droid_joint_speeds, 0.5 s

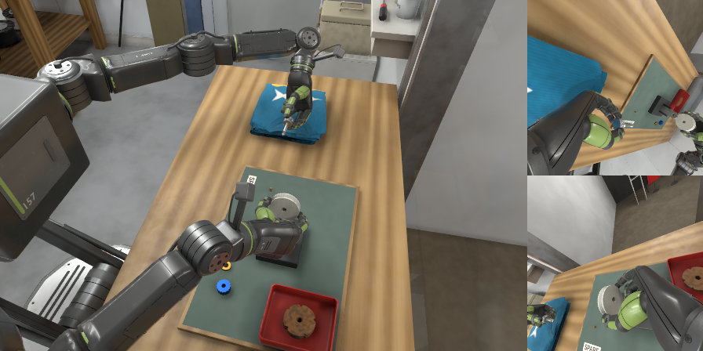R joints 80 26 -71 86 -104 45 -87, 592 62 135, -9 90 -42, 95 -5 -30, 35, tips 15 13 124, 15 81 125, 6 45 62, -10 43 56, -22 42 51. L joints 88 46 -84 22 134 -108 51, 540 373 104, -25 -96 -7, -34 2 94, 15, tips 15 -33 124, 23 -63 125, 6 -62 125, -10 -43 56, -22 -42 51. Torso joints 238. Base. Camera 664 -398 742, -16 65 -74, 97 25 1

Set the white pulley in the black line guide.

[-0.18, 0.07, 0.09, 0.02, 0.12, -0.24, -0.12, 0.79, 0.000, 0.000, 0.000, 0.000, 0.000, 0.000, 0.000, 0.000, 0.000, 0.000, 0.000, 0.000, 0.000, 0.000, 0.000, 0.00, 0.00, 0.00, 0.00, 0.00, 0.00, 0.00, 1.00, 0.000, 0.000, 0.000, 0.000, 0.000, 0.000, 0.000, 0.000, 0.000, 0.000, 0.000, 0.000, 0.000, 0.000, 0.000, 0.000, 0.000, 0.000, 0.000]
